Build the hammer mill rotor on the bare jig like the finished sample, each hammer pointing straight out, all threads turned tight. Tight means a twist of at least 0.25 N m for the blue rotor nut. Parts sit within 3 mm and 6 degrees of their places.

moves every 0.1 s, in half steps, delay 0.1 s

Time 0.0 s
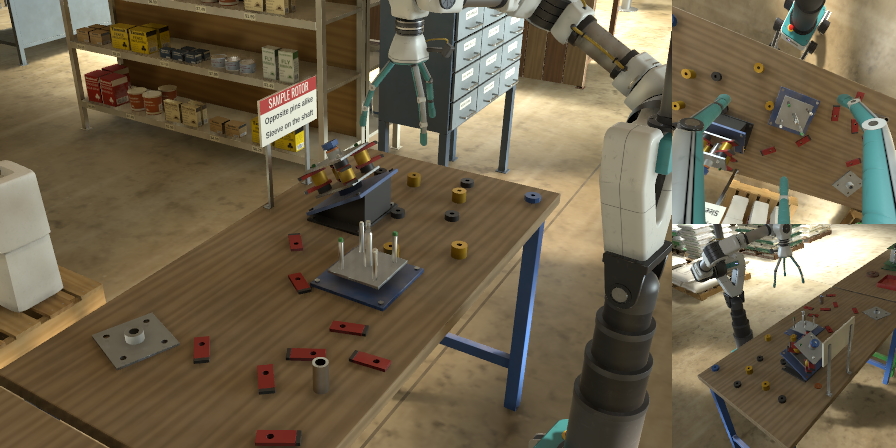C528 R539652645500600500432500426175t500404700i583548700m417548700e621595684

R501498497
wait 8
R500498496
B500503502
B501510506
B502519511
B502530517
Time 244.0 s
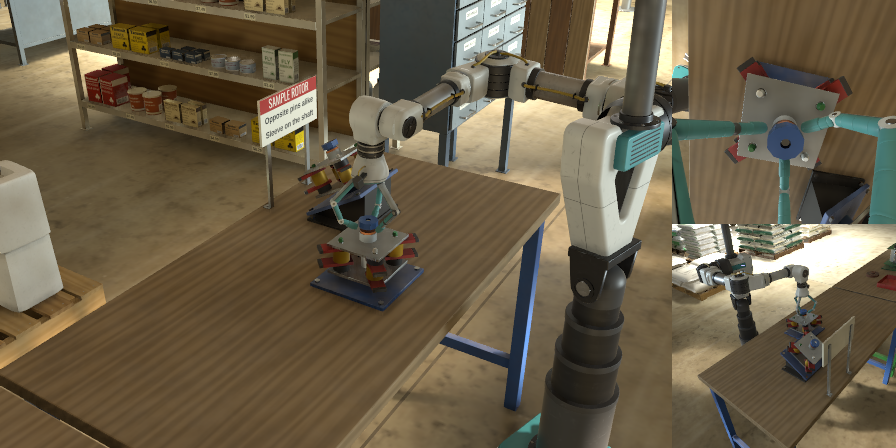C528 R519716637499600501429499570051t500469671i528516672m473516672e596637688

R501498497500336500500
R501498497500336500500
R501498497500336500500
R501498497500336500500e500506500
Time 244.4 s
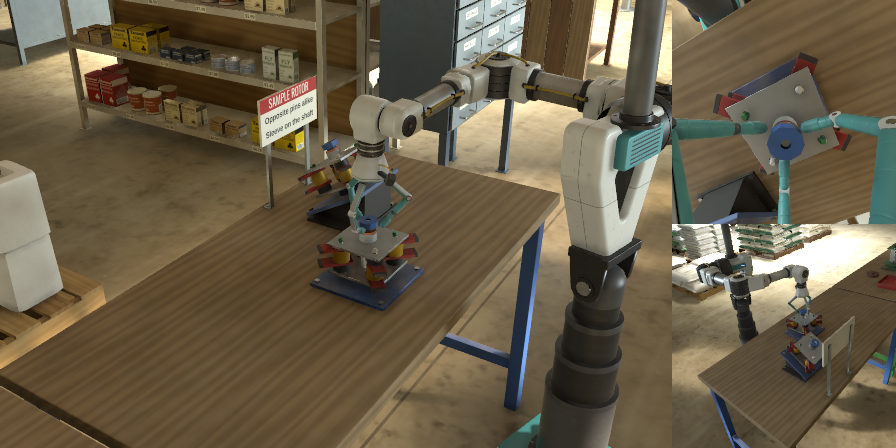C528 R519716637499600500401499488051t500469671i528516672m473516672e596638689

R499498498500336500500
R499498498500336500500
R501500497502336499500e499504498
R501500497501336502500
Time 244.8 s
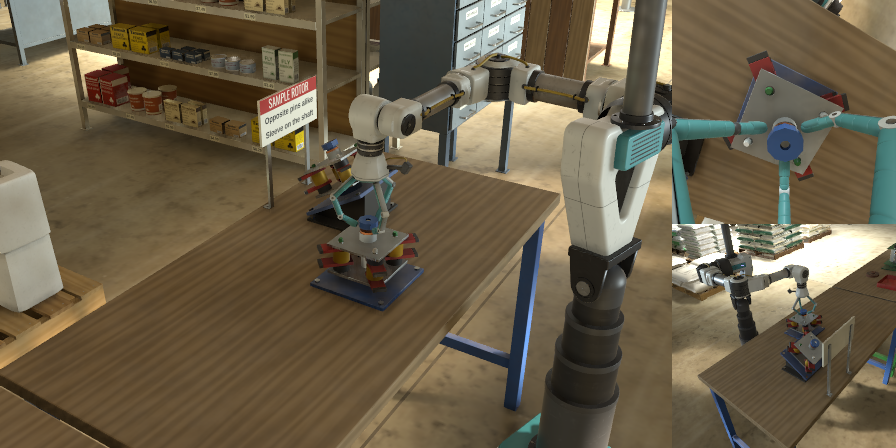C528 R519716638500600499447499415051t500469671i528516672m473516672e596639689

R501498497501336502500
R500498496500336500500e495502494
R499498498502336499500
R498498496502336499500
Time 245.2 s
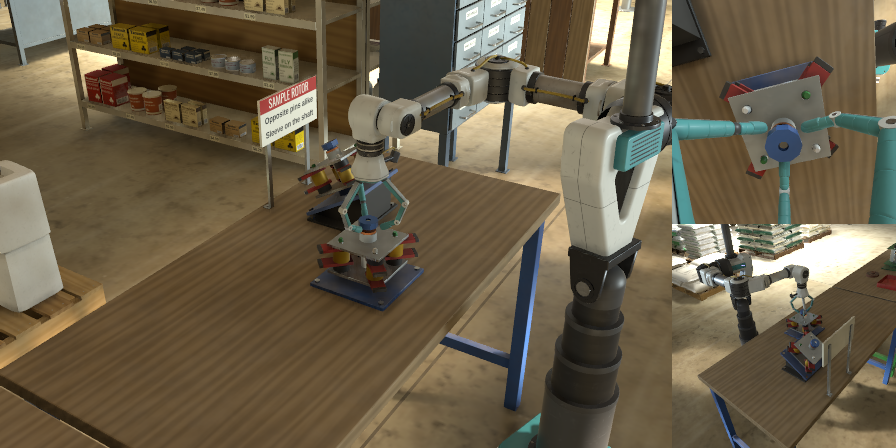C528 R519716638500600499533499406051t500469671i528516672m473516672e596640689

R500498496500336500500e498502496
R501498497500336500500
R501498497500336500500
R501500497500336500500e500502500
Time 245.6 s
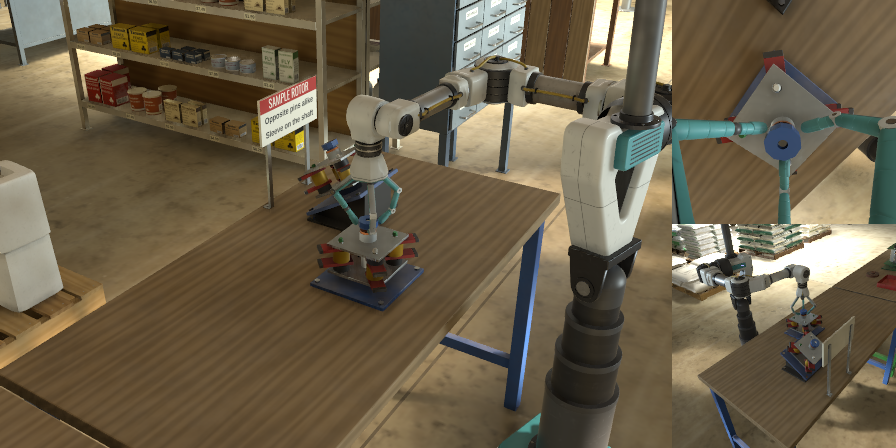C528 R519716637501600500594499467051t500469671i528516672m473516672e595640688

R501500497500344500500
R499498498500386500500
R499498498500434500500
hold
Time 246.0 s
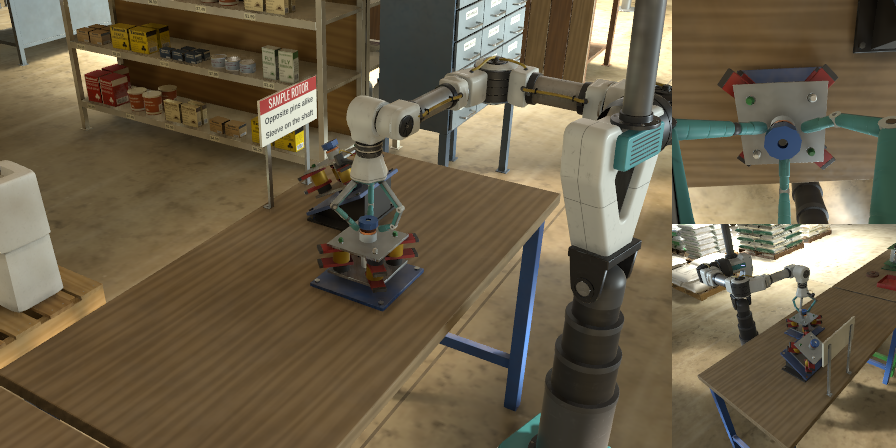C528 R519716637501600500588499547051t500469671i528516672m473516672e595641688

hold
R501498497
hold
Rt500502497i498499496m502498496
